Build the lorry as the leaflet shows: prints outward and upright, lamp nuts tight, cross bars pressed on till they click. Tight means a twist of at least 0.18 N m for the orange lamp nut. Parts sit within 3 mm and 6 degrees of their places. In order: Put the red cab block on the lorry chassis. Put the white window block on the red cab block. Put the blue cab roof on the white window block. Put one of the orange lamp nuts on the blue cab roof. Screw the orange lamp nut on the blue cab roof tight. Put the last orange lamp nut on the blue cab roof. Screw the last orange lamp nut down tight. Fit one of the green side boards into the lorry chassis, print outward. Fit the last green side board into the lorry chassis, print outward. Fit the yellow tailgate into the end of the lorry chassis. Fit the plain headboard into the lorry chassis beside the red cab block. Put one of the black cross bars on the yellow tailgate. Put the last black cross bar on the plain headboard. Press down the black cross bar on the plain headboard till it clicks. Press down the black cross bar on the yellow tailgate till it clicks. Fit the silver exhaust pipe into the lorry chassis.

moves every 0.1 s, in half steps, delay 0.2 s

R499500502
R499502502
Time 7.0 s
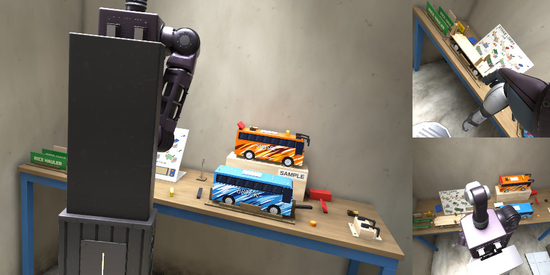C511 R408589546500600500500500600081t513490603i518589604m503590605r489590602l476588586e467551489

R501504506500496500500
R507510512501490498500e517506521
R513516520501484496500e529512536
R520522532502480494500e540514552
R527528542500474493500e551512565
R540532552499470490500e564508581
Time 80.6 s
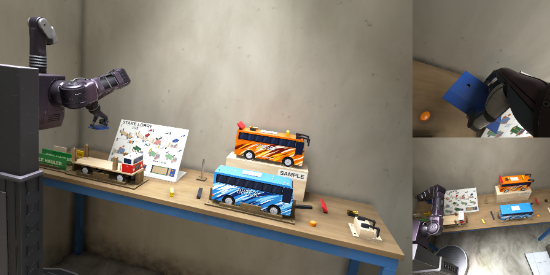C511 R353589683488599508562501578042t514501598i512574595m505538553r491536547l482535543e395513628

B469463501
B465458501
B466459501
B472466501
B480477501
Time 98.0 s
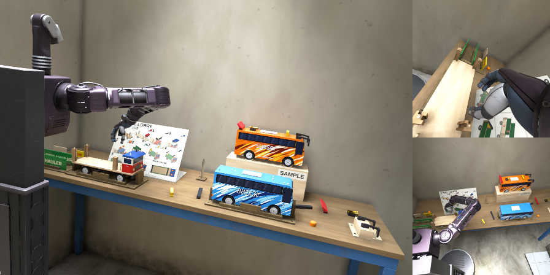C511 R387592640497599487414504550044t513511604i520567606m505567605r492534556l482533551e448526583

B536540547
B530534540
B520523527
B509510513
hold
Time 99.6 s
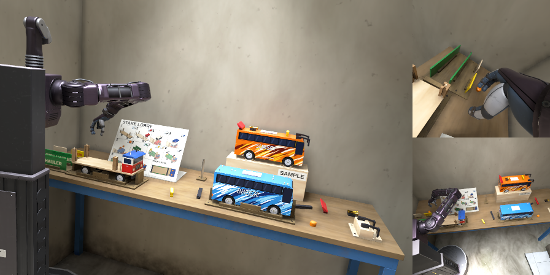C511 R358593664499599486407504538044t513511604i520567606m505567605r492534556l482533551e424526618

R457536529508504498500
R440552544510504499500
R426564554512504500500
R418570559512506500500e418534559
R417570558511506498500
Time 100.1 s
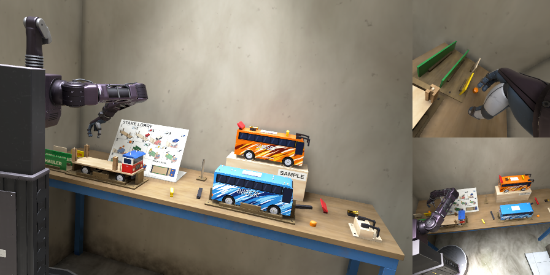C511 R349601671500600492408503540044t513511604i520567606m505567605r492534556l482533551e413531628

R422568554510504499500
R439564541507502500500
R461558527506502499500
R481546514
R492530504
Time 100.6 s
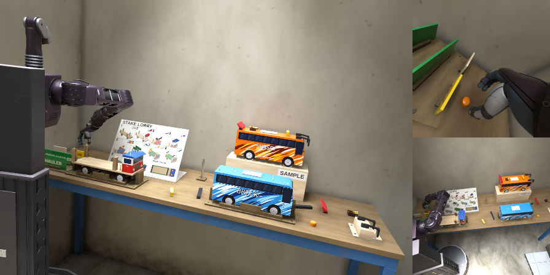C511 R331618684500600498410501543044t513511604i520567606m505567605r492534556l482533551e394543638

R498514499
hold
R498500499
hold
hold
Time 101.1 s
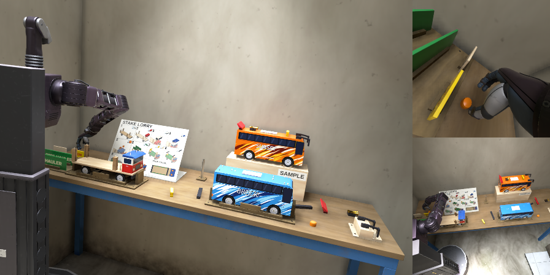C511 R330624686500600500410501543044t513511604i520567606m505567605r492534556l482533551e393546638

hold
R498508499502500501500
R498518499
R500534500
R500544500
R498548499
R498544499
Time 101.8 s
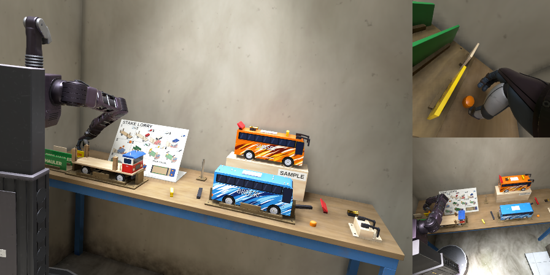C511 R330630686500600500410500543044t513511604i520567606m505567605r492534556l482533551e391552637

R496532499
R498520499
hold
hold
hold
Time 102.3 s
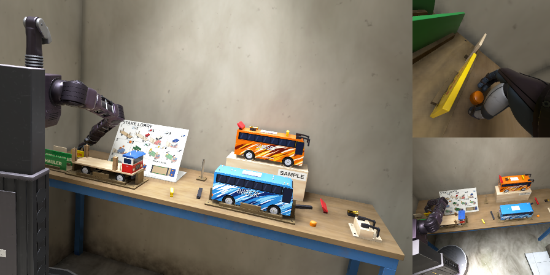C511 R330637686500600500410500543044t513511604i520567606m505567605r492534556l482533551e389559635

Rt500513500i500488500m500489500
hold
Rt500512500i500487500m500488500
Rt500510500m500490500
Rt500498500i500499499m500498500
Rt501506498i500496499m500499499r500500499l500500499
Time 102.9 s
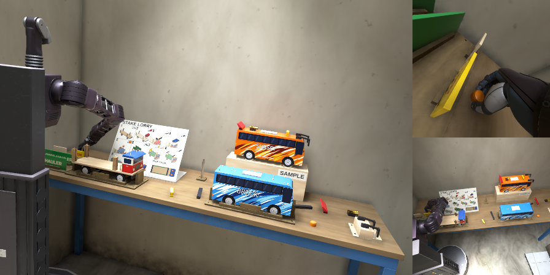C511 R330637686500600500410500543021t512522605i520555606m505555606r492534556l482533551e389559635

Rt501513495i499493497m500496497r500500497l501500498
Rt502520494i499491498m500494497
Rt502517495m499493497l501500498
Rt502517495i498491497m499492497r500500498l501500498
Ri498490497r500500498
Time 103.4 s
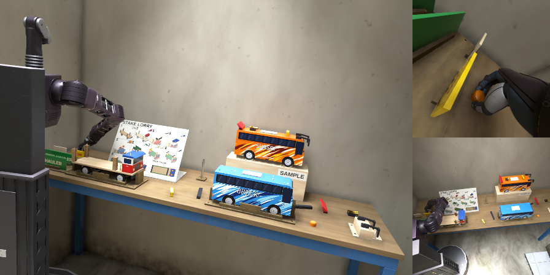C511 R330637686500600500410500543019t513524604i520555606m505556605r492534553l483533548e389559635

Rr500500498l500500498
hold
R498498499r500500498l500500498
R498486499e503482507
R498468499
R502438494500490500500r500501498l500501498
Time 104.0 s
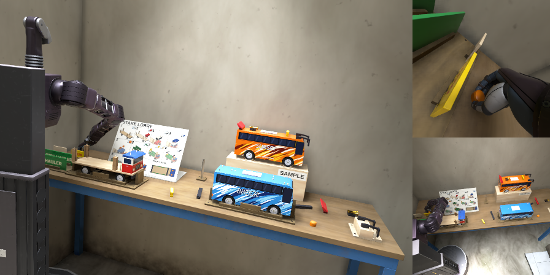C511 R330637686500600500410500543019t513523604i520554605m505555605r492534550l482533545e389558636

R505414489500478500500
R513404480500462500500
R519406474500448500500e539462492
R524416468500438500500r499501499l500501499
R522426467500436500500
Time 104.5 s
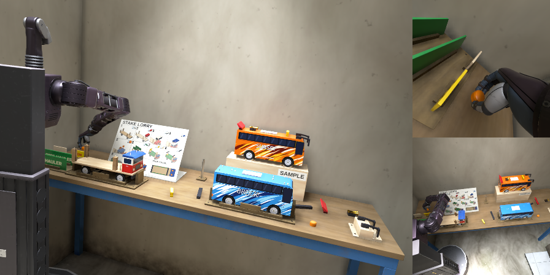C511 R333617683500600501402500521019t513523604i520554605m505555605r492534548l482534543e397547636

R521432464499436502500
R524434463497436501500
R525438462498438499500e503470502
R525440462498440499500e504466501
R523444462500446500500e502462504
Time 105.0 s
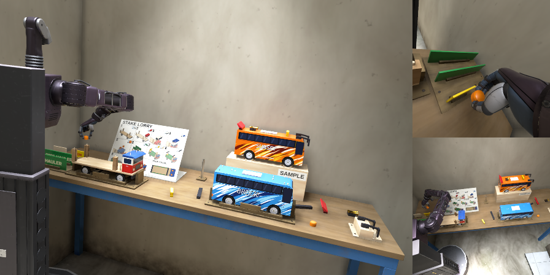C511 R340598673500600501407500463019t513523604i520554605m505555605r491535547l482535543e401541635

R518452466500456500500e503462502
R512464474498470499500e502466501
R507478483498482499500e499474502
R501488491498490499500
hold
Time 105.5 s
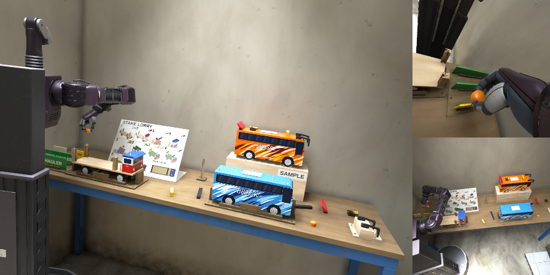C511 R343589667500600500422500437019t513523604i520554605m505555605r491535547l482535543e402533635

hold
hold
B500499500
B497493496
B491482489
B485468481
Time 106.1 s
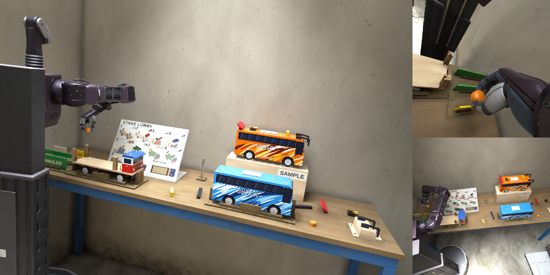C511 R344589667500600500422500437019t513523604i520554605m505555605r491535547l482535543e402532635

B479457474
B475448469
B472444466
B472443465
B473446466
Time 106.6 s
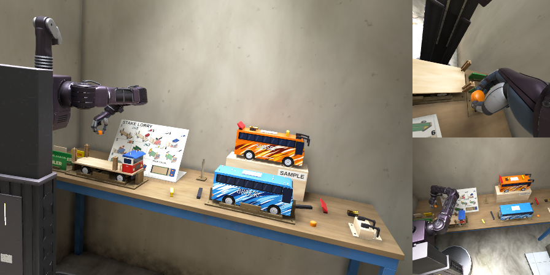C511 R376589652500600500417500444019t513523604i520554605m505555605r491535547l482535543e431532615

B477452471
B481460476
B487473483
B493486491
hold
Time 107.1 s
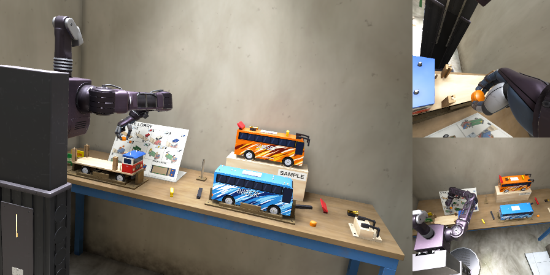C511 R406589634500600500412500452019t513523604i520554605m505555605r491535547l482535543e458532591

hold
R499500502
hold
hold
hold
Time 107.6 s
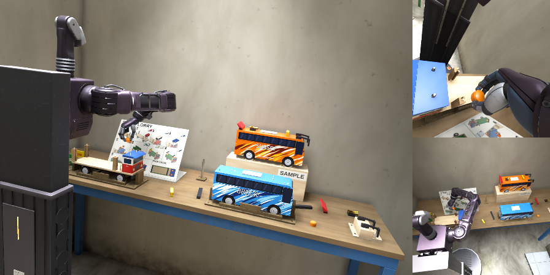C511 R408589633500600500412500453019t513523604i520554605m505555605r491535547l482535543e459532590

hold
R502498494500494500500
R512496486500488500500
R530494472500476500500
R545492460500466500500
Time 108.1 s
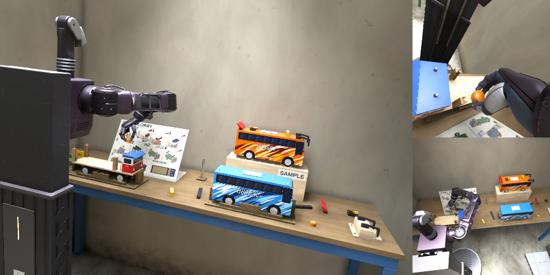C511 R410589631500600500414500450019t513523604i520554605m505555605r491535547l482535543e460532589

R553492456500456500500e506432492
R551496459500456500500t501517495r500501500e494418498
R539510470501464498500e489444502
R522524481498476499500e492488504
R510526492498488499500e494506506
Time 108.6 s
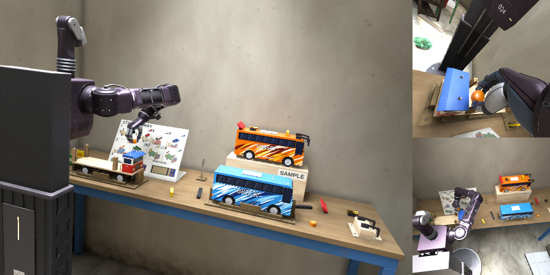C511 R422589622500600500434500424019t512523604i520554605m505555605r491536547l482535543e461520587

R504520498
R498510499
R497504498
hold
hold
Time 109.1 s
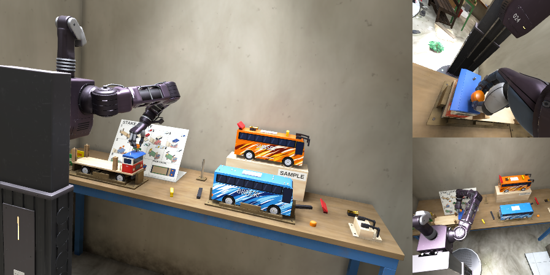C511 R423593621500600500439500421019t512523604i520554605m505555605r491536547l482535543e461521588

hold
R498504499
R498510499
R498512499
R496510499
R496510499
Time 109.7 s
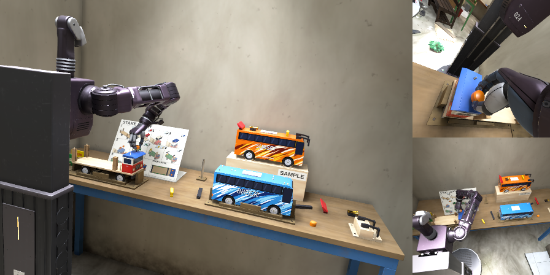C511 R423595621500600499439499421019t512523604i520554605m505555605r491536547l482535543e460522588

R498510499
R498508499
R498508499
hold
hold
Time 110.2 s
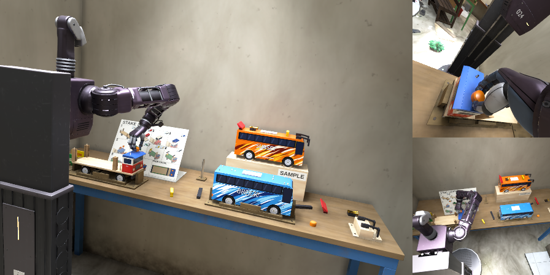C511 R423597621500600500439500421019t512523604i520554605m505555605r491536547l482535543e460524589

hold
R497500498502518501500t502516495
R497500498502540501500t502514496i499492498
R498498496500568500500t502513497m501493498
R498498496501586498500i499493498m501494498e559514443
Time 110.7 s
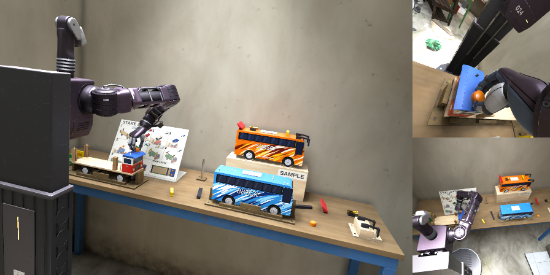C511 R423598621500600500426500433019t511523604i520554605m505555605r491536547l482535543e463525587

R495498497501596498500t503512497e566520429
R498498496500598500500i499494498
R497498498500600500500t504512497
R497500498500598500500
R497500498500590500500m499494498e525478454
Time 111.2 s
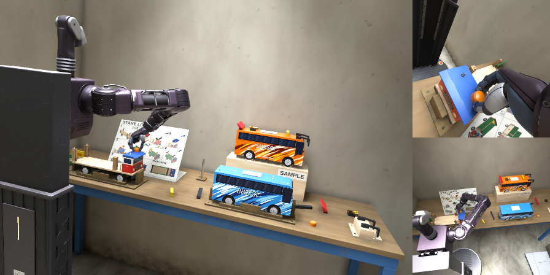C511 R423598621501600500400501501019t511523604i520554605m506556605r491536547l482535543e476526572

R497500498500578500500t504512497m499495498e515476469
R497500498501570498500e500458488
R495500497501562498500e499462494
R493500496500554500500e505498489
R495500497500552500500e517544478
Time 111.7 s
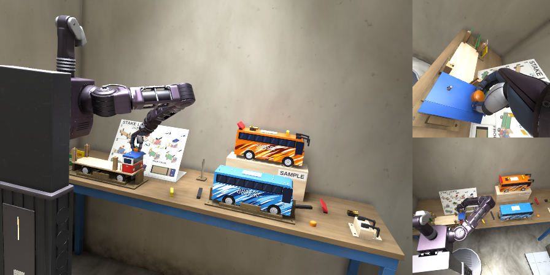C511 R423598621501600500423501563019t512523604i520554605m505555605r491536547l482535543e478518566

R497500498500560500500e524568470
R499500497501578498500
R500500500501592498500
R498500503501600498500e482540534
R496500502501600498500e466520559
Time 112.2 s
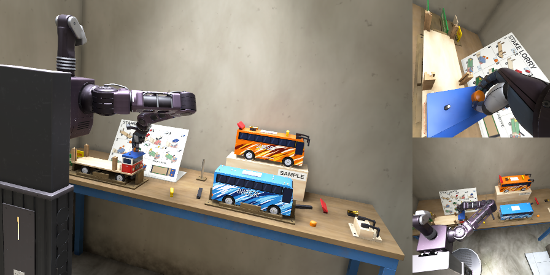C511 R422598621500600499471501596019t512523604i520554605m505556605r491536547l482535543e481531562

R494500501501600498500e454494577
R494500501499600497500
R497500501499600497500e389384614
R500498500501600496500e370372603
R504496501499602494500e375402578
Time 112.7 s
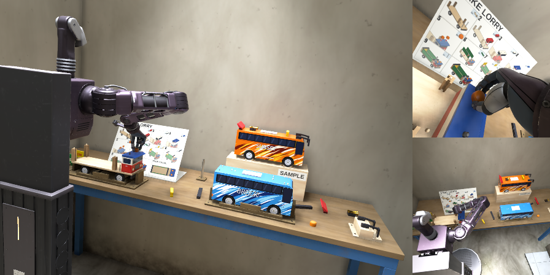C511 R422598621499600499554501584019t512524604i520554605m505556605r491536547l482535543e467523583

R503498499498602496500e390438554
R504498501499598497500e403452539
R502496501499592497500t502506498i499497499m500497499e424476529
R499496502499572497500t500501500i500499500m500499500e447488518
R497498501499550497500t500498500i500502500m500502500e463492512
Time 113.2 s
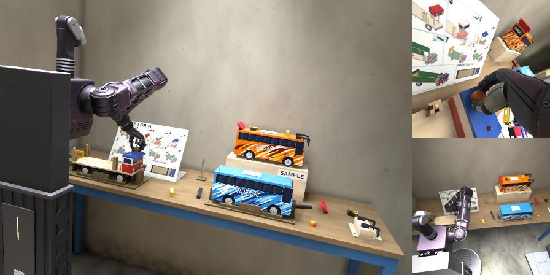C511 R423598622500600500599500516019t513523604i520554605m505556605r491536547l482535543e441507596

R497498501501526498500t500497500i500504500m500504500
R498498499500500500500t501497500i500505500m500504500
R498498499500470500500
R499498497500442500500t500498500i500503500m500501500r500498502l500500502
R497500498500416500500r500498503l500499503
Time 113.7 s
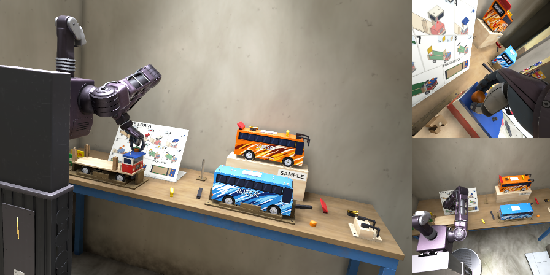C511 R423598622500600500600500506028t513519605i520559605m505560605r491536547l482535543e437505598

R495500497500400500500r500499505l501498505
R495500497497394501500r500499504l500499503e566502469
R496500495497394501500e602526455
R498500496499392502500r500500502l500500501e629548434
R498500496502392501500r500500502l500500501e630560418
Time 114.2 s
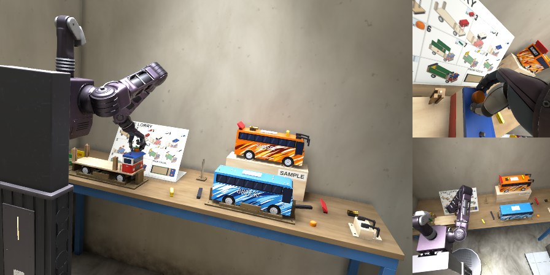C511 R422598621501600498567501574030t513518604i520560605m505560605r492534552l482533547e450505591

R498500499502394501500m500501500e622566406
R498500499502394501500r500500502l500500501e604560401
R501500498502392501500l501500501e576546411
R501498498502404501500e542520439
R499498502501428503500l501500501e518504469
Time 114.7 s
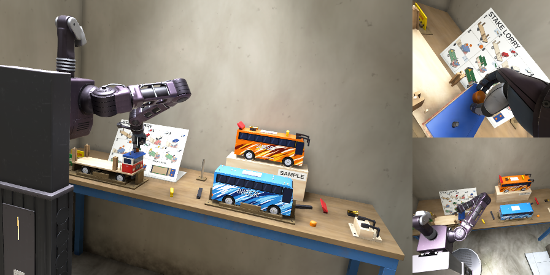C511 R422598621501600499480501598030t513518604i520560605m505561605r492534555l482533549e476518570

R496498502501452503500
R497500501499460502500
R498500499500462500500e478452519
R500500500500462500500e478462519
R500500500500464500500e489486509
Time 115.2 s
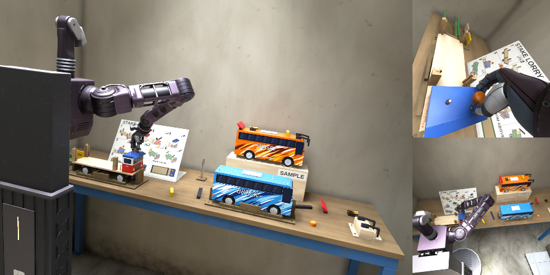C511 R422598621500600500434500575030t513518604i520560605m505561605r492534555l482533549e476513568

R502498501501466498500
R498498499500466500500
R497500498500464500500
R498500496500466500500e525566480
R498500499500466500500
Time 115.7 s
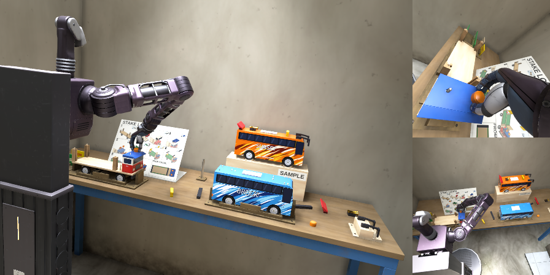C511 R423598621501600500416500555030t513518604i520560605m505561605r492534555l482533549e477517567

R498500499500450500500e508560498
R498500499500422500500
R500500500500402500500
R497500501500394500500e463528557
R497498501500392500500e450508568
